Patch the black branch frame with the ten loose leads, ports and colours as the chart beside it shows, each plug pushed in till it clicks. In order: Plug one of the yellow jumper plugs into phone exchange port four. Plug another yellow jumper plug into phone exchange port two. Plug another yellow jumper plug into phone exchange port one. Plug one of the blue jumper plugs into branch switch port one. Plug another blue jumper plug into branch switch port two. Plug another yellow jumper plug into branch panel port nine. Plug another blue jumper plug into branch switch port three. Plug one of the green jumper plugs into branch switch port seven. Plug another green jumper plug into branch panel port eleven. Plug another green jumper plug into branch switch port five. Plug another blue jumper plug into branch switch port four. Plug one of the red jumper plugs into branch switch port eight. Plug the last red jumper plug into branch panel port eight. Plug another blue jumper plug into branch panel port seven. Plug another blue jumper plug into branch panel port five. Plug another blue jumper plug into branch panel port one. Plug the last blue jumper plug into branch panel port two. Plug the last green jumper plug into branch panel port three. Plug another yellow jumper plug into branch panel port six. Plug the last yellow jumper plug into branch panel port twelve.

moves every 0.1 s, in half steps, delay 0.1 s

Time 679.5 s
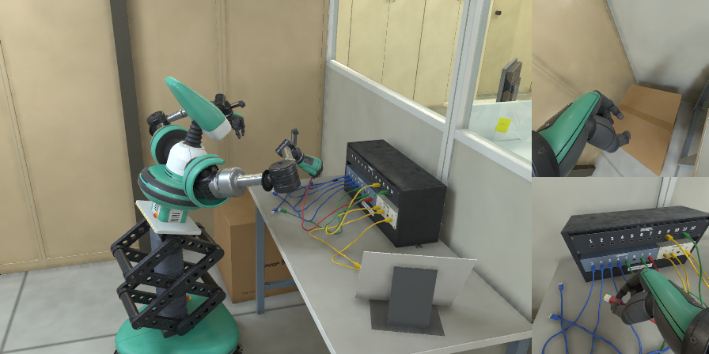C524 R557713738516579558595503469001t519537624i517559625m506545562r490543556l478542550e519670632 L470705831520598492465500406014t515473624i515432626m506457574r490460566l479461559e372688824

R587472436501564503500
R578470436502564501500
R567470435502562501500
R558470434502562501500
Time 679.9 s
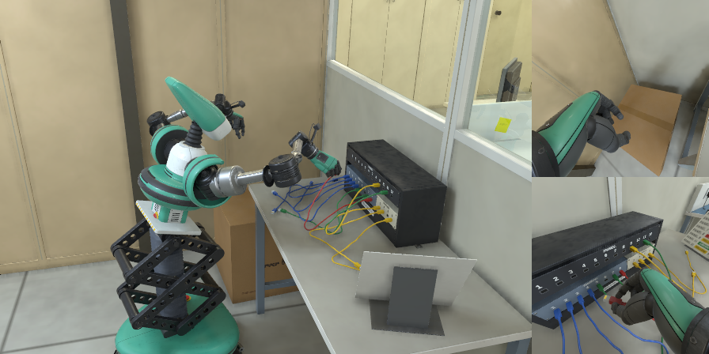C524 R576706725538580547572506431001t518537623i517560625m506545562r490543556l478542550e519667637 L470705831520598492465500406014t515473624i515432626m506457574r490460566l479461559e372688824

R549470438501564503500
R541470440502564501500
R535476446502558501500e503484539
R529484452502552501500
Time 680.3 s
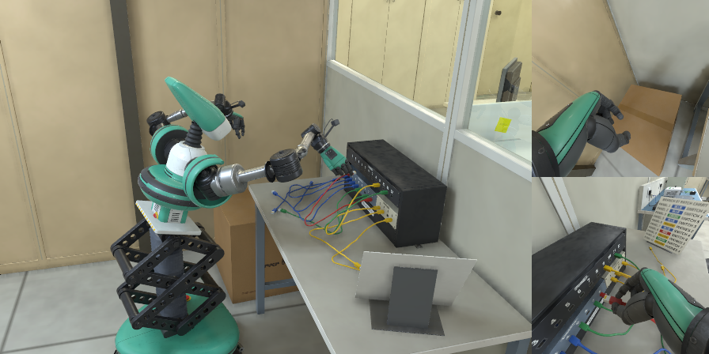C524 R587700711554580528536508407001t517537623i517560625m506545562r490543556l478542550e521665643 L470705831520598492465500406014t515473624i515432626m506457574r490460566l479461559e372688824

R531498465500542500500t501517494i502480492
R533518478500530500500t500513496i501484494
R534532489500516500500t499507498i500490496r500501500
R531538499
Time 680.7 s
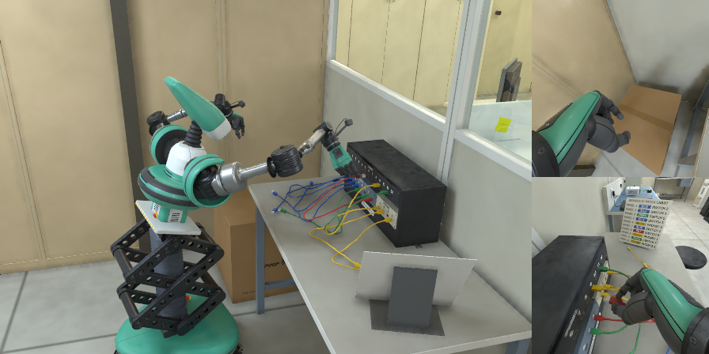C524 R593700703559580511506510401001t517536624i516559625m506545562r490543556l478542550e522664650 L470705831520598492465500406014t515473624i515432626m506457574r490460566l479461559e372688824

R524530502
R517520503t501509497i501491497
R508510502t501510497
hold
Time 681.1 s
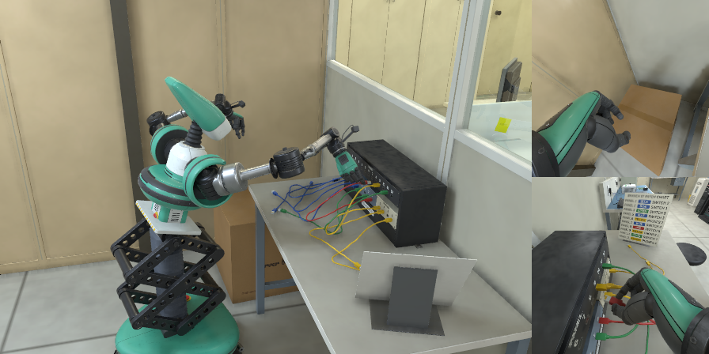C524 R599706703559580510503510401002t516535624i516559625m506545562r490543556l478542550e523667653 L470705831520598492465500406014t515473624i515432626m506457574r490460566l479461559e372688824

R500500500
hold
hold
hold
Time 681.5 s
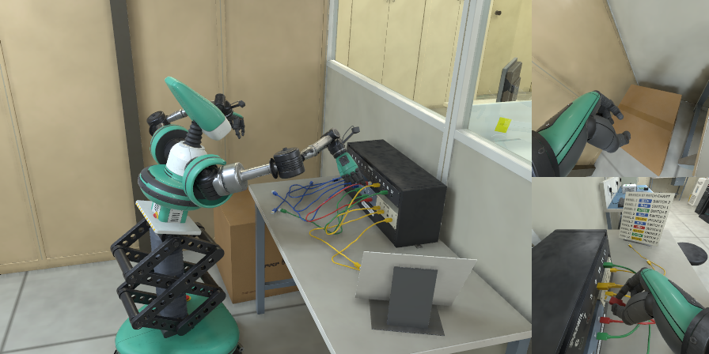C524 R599707703559580510504510401002t516535624i516559625m506545562r490543556l478542550e523668654 L470705831520598492465500406014t515473624i515432626m506457574r490460566l479461559e372688824

hold
R498498499
hold
hold
hold
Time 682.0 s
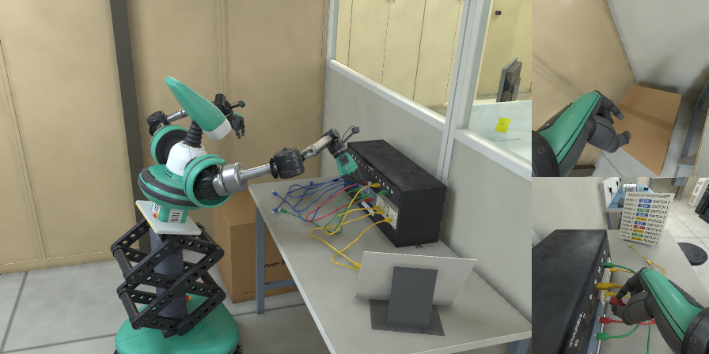C524 R599707703559580510504510401002t516535624i516559625m506545562r490543556l478542550e523668653 L470705831520598492465500406014t515473624i515432626m506457574r490460566l479461559e372688824

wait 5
R506496501498494503500
R515494502494488506500
R519492504493484508500
R519494504493484508500t500509497
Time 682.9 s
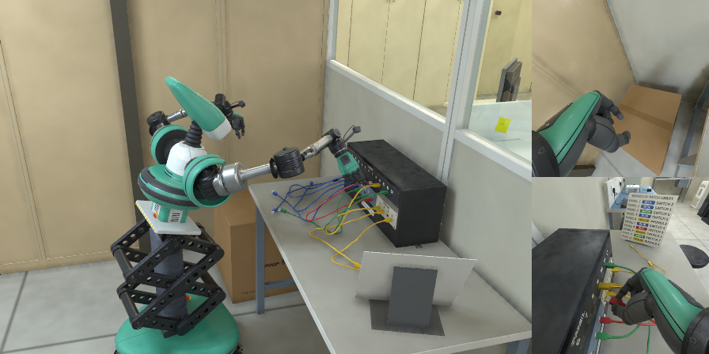C524 R600706703557582511508508401002t516535624i516559625m506545562r490543556l478542550e523667654 L470705831520598492465500406014t515473624i515432626m506457574r490460566l479461559e372688824

hold
R503498499499496502500
hold
hold
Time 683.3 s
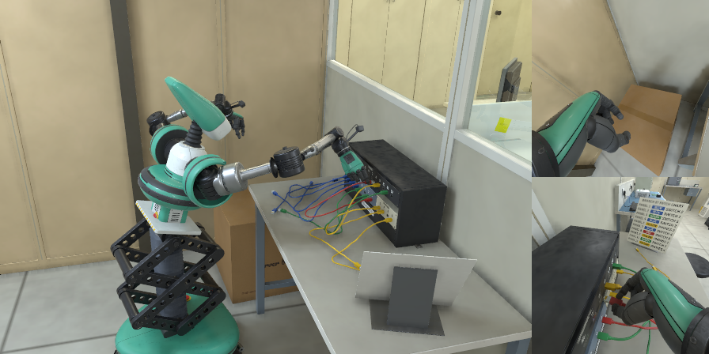C524 R603706704553584512515505401002t516535624i516559625m506545562r490543556l478542550e523667655 L470705831520598492465500406014t515473624i515432626m506457574r490460566l479461559e372688824

R500500500
hold
hold
hold
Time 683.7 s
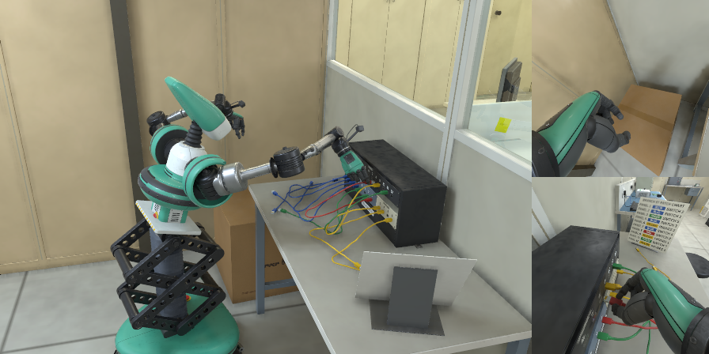C524 R603706704553584513515506401002t516535624i516559625m506545562r490543556l478542550e523667655 L470705831520598492465500406014t515473624i515432626m506457574r490460566l479461559e372688824

hold
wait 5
R500498500496494500500
R502498501490488501500
R502496501487486502500
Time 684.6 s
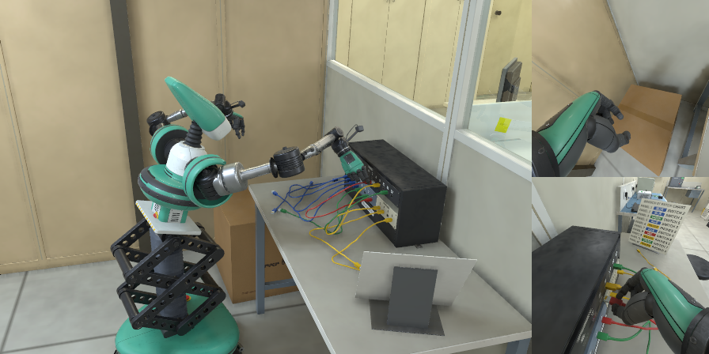C524 R603706704552584512518503402002t516535624i516559625m506545562r490543556l478542550e523667654 L470705831520598492465500406014t515473624i515432626m506457574r490460566l479461559e372688824

R499496502488486500500
R499498502493490501500
hold
hold
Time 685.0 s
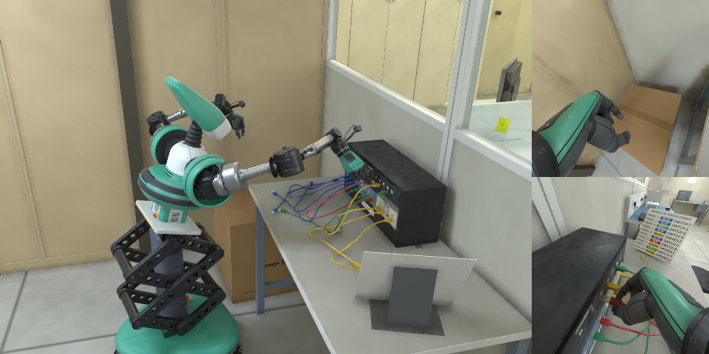C524 R603705704551585511526497403002t516535624i516559625m506545562r490543556l478542550e523667654 L470705831520598492465500406014t515473624i515432626m506457574r490460566l479461559e372688824

hold
hold
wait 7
R501498498
R503498499
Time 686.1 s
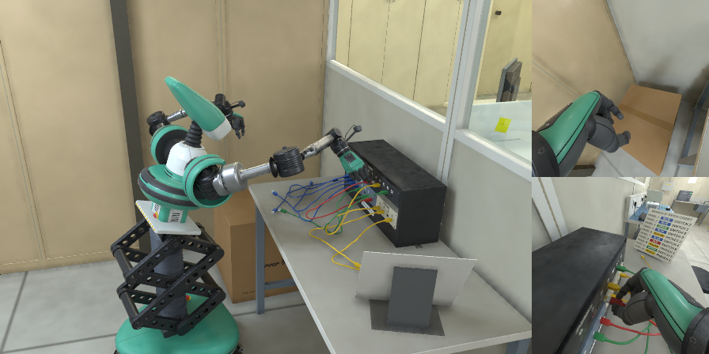C524 R603706704551585511526497403002t516535624i516559625m506545562r490543556l478542550e523667654 L470705831520598492465500406014t515473624i515432626m506457574r490460566l479461559e372688824

R506498501
R508500502
R511500501
R511500501
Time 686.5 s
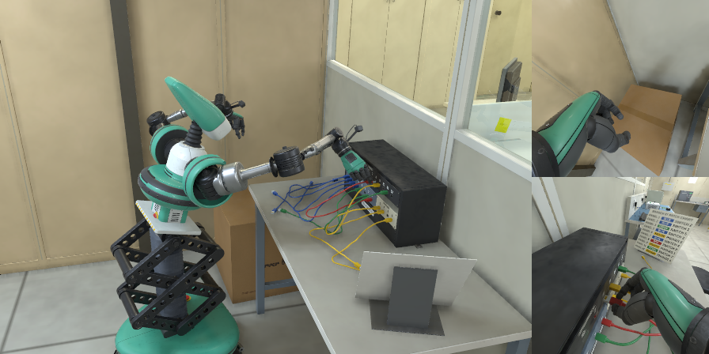C524 R604706704551586511526497403002t516535624i516559625m506545562r490543556l478542550e523667655 L470705831520598492465500406014t515473624i515432626m506457574r490460566l479461559e372688824

R508498502498500499500
R508498502
Rt501511497i502490497
Rt501513496i502487496
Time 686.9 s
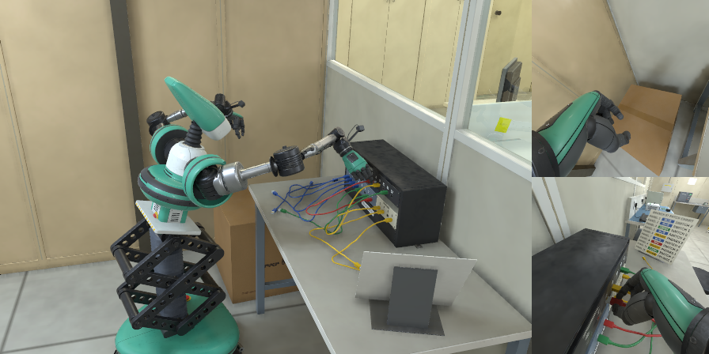C524 R606705705551585510526496403002t515535624i516559625m506545562r490543556l478542550e523667657 L470705831520598492465500406014t515473624i515432626m506457574r490460566l479461559e372688824

Rt502515495i503485495
Rt502517494i503482493
Rt503519493i504480492
Rt503523490i504476489
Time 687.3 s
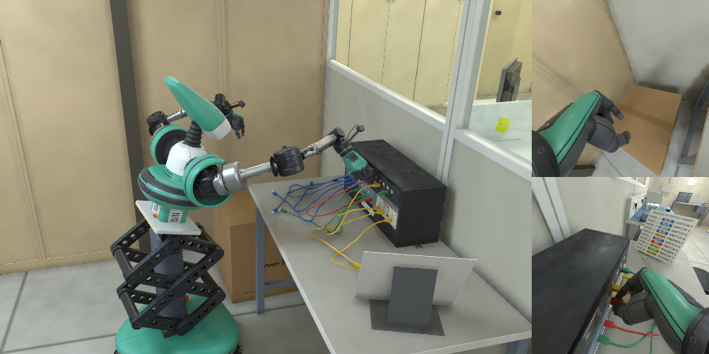C524 R606705705551585510525496403001t514536624i516559625m506545562r490543556l478542550e523667657 L470705831520598492465500406014t515473624i515432626m506457574r490460566l479461559e372688824

R509500505503504499500t504528488i505471486
R517502510506508501500t504528487i504470484
R523502513506510501500
R524506514506510501500t507527488i506470485
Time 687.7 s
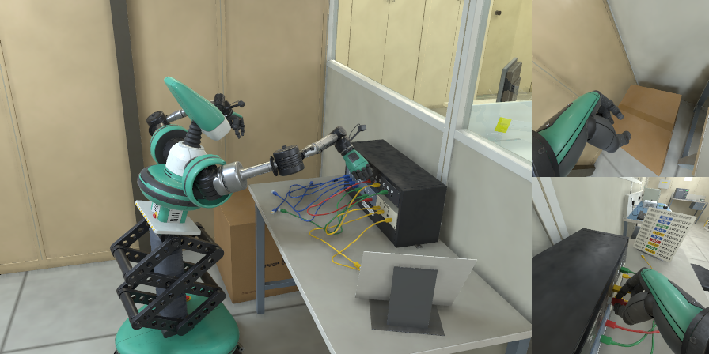C524 R607705705551586510521499402000t512538623i516560625m506545562r490543556l478542550e524668659 L470705831520598492465500406014t515473624i515432626m506457574r490460566l479461559e372688824

R525506512507508499500
R525508512507506499500t508527487
R525508512504506500500
R524508511
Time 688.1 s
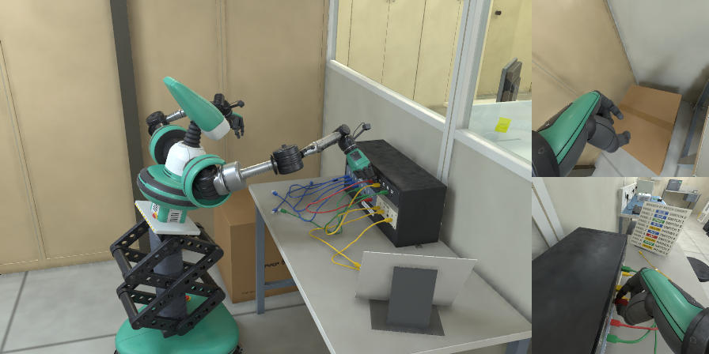C524 R609705706551586510515503401000t506540622i515561625m506545562r490543556l478542550e524669664 L469704831520598493465500406014t515473624i515432626m506457574r490460566l479461559e372688824

R521508512501500498500
hold
hold
R517508507
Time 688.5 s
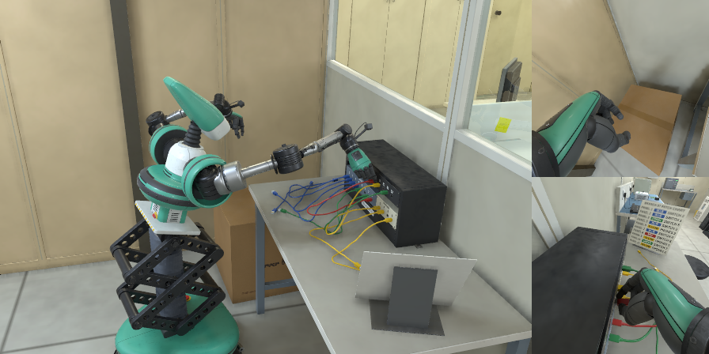C524 R610705707550586509512504401000t504541621i515562625m506545562r490543556l478542550e524669667 L469704831520598492465500406014t515473624i515432626m506457574r490460566l479461559e372688824

hold
R516508509
R512504511
R509502512
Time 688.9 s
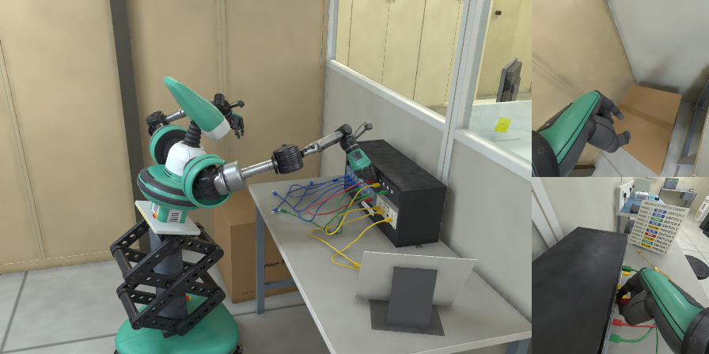C524 R610705707551586509512504401000t504541620i515562625m506545562r490543556l478542550e524670667 L469704831520598492465500406014t515473624i515432626m506457574r490460566l479461559e372688824

R513500514503500499500
R514500515
R516500516504500498500
R518500517504500498500
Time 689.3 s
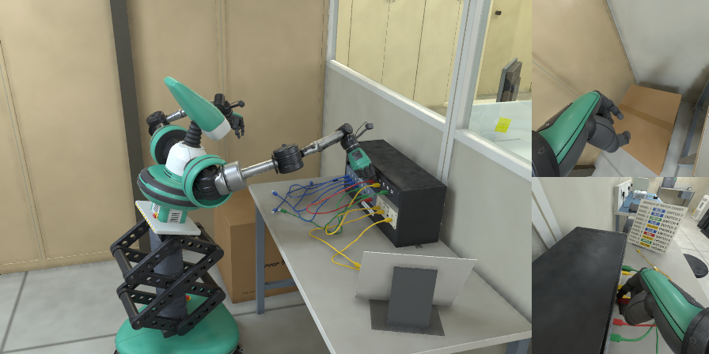C524 R610705707550586509511504401000t504542620i515562626m506545562r490543556l478542550e524670668 L470704831520598493465500406014t515473624i515432626m506457574r490460566l479461559e372688824

hold
hold
hold
hold
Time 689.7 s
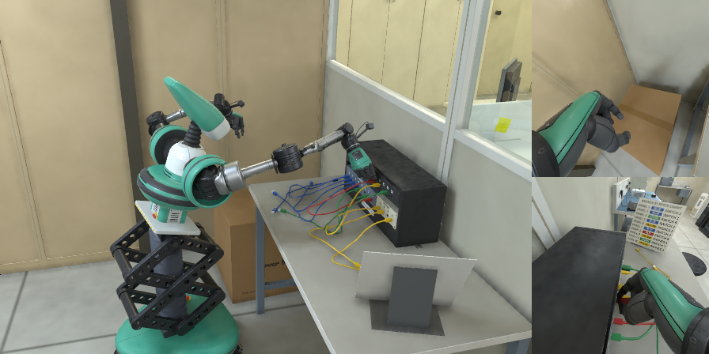C524 R610705707550586509509505401000t504543620i515563626m506545562r490543556l478542550e524670670 L469704831520598493465500406014t515473624i515432626m506457574r490460566l479461559e372688824

R503500511t509513495i504479492
R493500508t502502499i501496499
R492502507t500499500i500501500
Rt499498500i499500500
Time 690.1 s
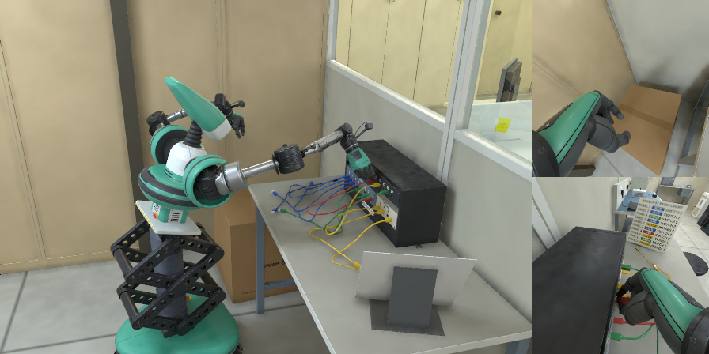C524 R610705707551585510510505401000t505543620i515566626m506545562r490543556l478542550e524669668 L470705831520598492465500406014t515473624i515432626m506457574r490460566l479461559e372688824

Rt499498500i500500499
Rt499497500i500499499
Rt499496500i500499499
Rt500497500
